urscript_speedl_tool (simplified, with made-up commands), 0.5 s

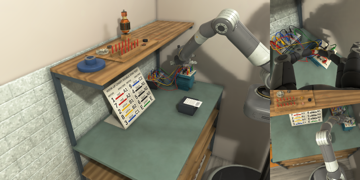R 320 657 1559, 5 59 80, 99 -14 5, 20, tips 0 -23 158, 30 122 160, 0 21 160, -30 125 157. Base. Camera 910, -3 49 87, 100 6 0

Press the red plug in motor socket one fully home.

speedl(in_tool([-0.004, 0.014, 0.019, -0.02, -0.04, 0.01]), a=5)
rq_move(221)
set_thumb([0.000, 0.000, 0.000])
set_index([0.000, 0.000, 0.000])
set_middle([0.000, 0.000, 0.000])
set_ring([0.000, 0.000, 0.000])
set_base([0.000, 0.000, 0.000])
